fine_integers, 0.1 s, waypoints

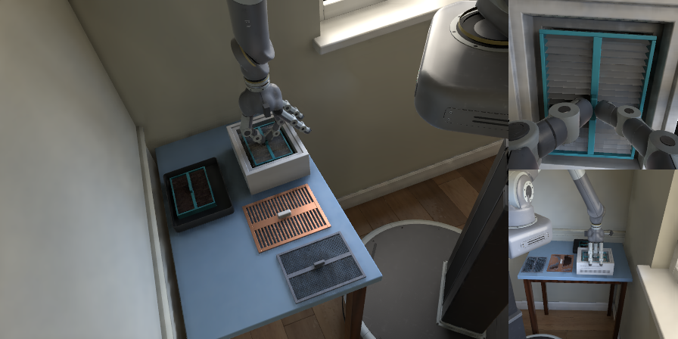R 539 -1 100, 5 1 -100, -76 -65 -4, 1, tips 0 -13 176, 30 119 162, 0 12 178, -30 116 165. Base. Camera 151 670 806, 38 -57 -73, -90 -39 -17
53867,-150,9985,-28325,12962,-621,123,0,-1293,17565,3034,11909,16168,0,1160,17779,-3034,11579,16468,0,0,0

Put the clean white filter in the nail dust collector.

53964,-67,9272,-28320,12956,-712,0,0,-496,17233,3034,11828,16229,0,-281,17148,-3034,11714,16318,153,1,1
